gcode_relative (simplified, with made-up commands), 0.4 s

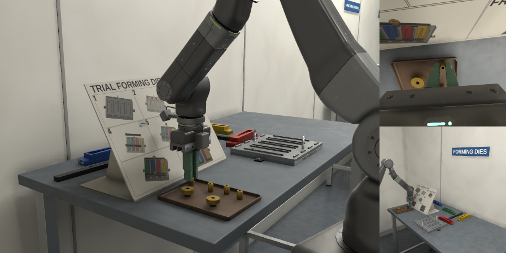R 533 43 32, 0 0 -100, 24 -97 0, 12. Base. Camera -198 644 358, 76 -62 -21, -63 -77 0

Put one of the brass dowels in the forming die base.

G91 G1 X7.7 Y-27.2 Z20.8 A0.0 B0.0 C0.0 S0.0
